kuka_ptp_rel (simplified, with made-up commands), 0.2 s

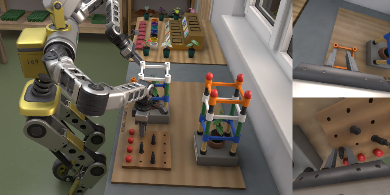R joints 100 67 -119 119 -96 71 -110, 364 -289 47, 0 0 -100, -31 -95 0, 30. L joints 120 39 -128 140 -136 64 -75, 408 120 153, 66 -12 -74, -19 -98 0, 30. Torso joints 325. Base. Camera 221 -1229 854, 13 82 -56, 99 -14 3

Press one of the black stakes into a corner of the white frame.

R: PTP_REL {A1 -0.28, A2 -0.14, A3 -0.12, A4 -0.13, A5 -0.24, A6 -0.30, A7 0.09}
L: PTP_REL {A1 -2.87, A2 2.62, A3 0.71, A4 0.44, A5 -2.28, A6 0.98, A7 -1.71}
SET_torso({t1 2.1})
